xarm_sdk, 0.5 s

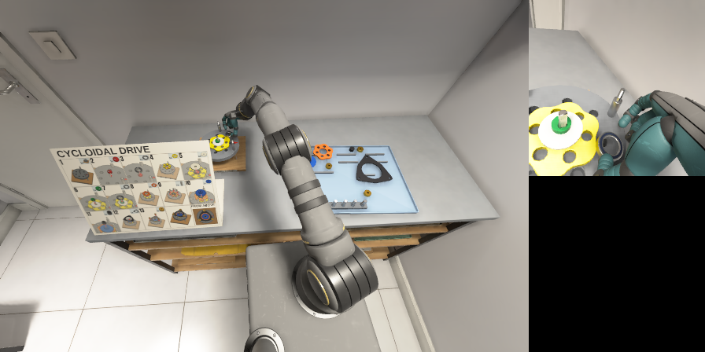R 623 231 90, -27 30 -91, 86 49 -10, 24, tips 14 14 91, 14 64 92, 5 37 63. Base. Head -6 57. Camera 11 152 691, 55 -6 -83, -10 -99 0
arm.set_servo_cartesian([623.0, 230.9, 90.1, -174.0, -23.2, 117.3])
arm.set_gripper_position(256)
arm.move_thumb(13.7, 13.8, 90.8)
arm.move_index(13.7, 64.3, 91.7)
arm.move_middle(5.0, 37.0, 62.6)
base.move(0.0, 0.0, 0.0)
head.move(-5.9, 56.6)

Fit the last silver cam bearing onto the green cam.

arm.set_servo_cartesian([620.1, 231.8, 75.7, -173.7, -24.4, 117.5])
arm.set_gripper_position(259)
arm.move_thumb(13.7, 13.6, 90.8)
arm.move_index(13.7, 64.5, 91.7)
arm.move_middle(5.0, 37.1, 62.7)
base.move(0.1, -0.1, 0.0)
